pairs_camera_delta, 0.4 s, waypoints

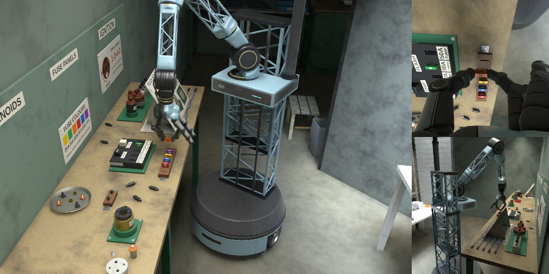R -174 -1 1751, -2 86 51, 99 7 -8, 22, tips 0 -23 175, 30 112 167, 0 23 178, -30 112 168. Camera 1003, 2 -86 -52

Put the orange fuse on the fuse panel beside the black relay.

position x=-79 y=+19 z=-56 rotation rx=+0.3 ry=+0.5 rz=+0.0 grip=-15 thumb thumb_x=+0 thumb_y=+21 thumb_z=-9 index index_x=+0 index_y=-8 index_z=+5 middle middle_x=+0 middle_y=-34 middle_z=-16 ring ring_x=+0 ring_y=-7 ring_z=+5
